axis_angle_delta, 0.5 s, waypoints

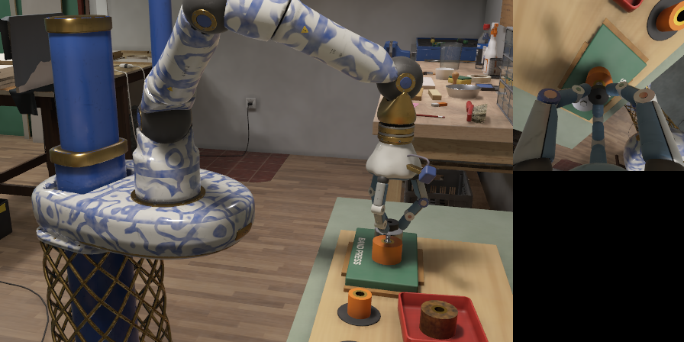R 541 20 108, 0 0 -100, -92 -39 0, 25, tips 0 -21 145, 18 10 145, -18 9 145. Base. Camera 805 -899 502, -48 82 -31, 86 50 0

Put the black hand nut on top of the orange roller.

position: -0.2 -0.1 -0.5; rotation: 0.05 -0.08 -1.00 0.1; gripper: 1.0; thumb: 0.0 1.0 -0.4; index: -1.3 -0.7 -0.7; middle: 1.3 -0.5 -0.6
base: 0.0 0.0 0.0
